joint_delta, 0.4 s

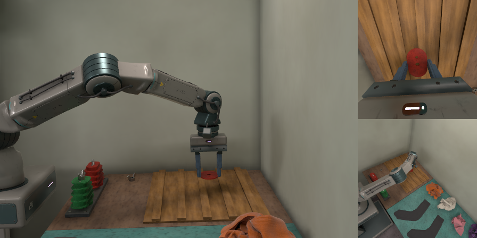R joints 20 63 55 73 -51 69 -53, 683 91 78, 0 1 -100, -100 0 0, 51. Torso joints 499. Base. Camera 605 -1321 478, -1 99 -16, 100 0 -3

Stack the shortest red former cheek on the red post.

R546401535724510426627490 B500500500
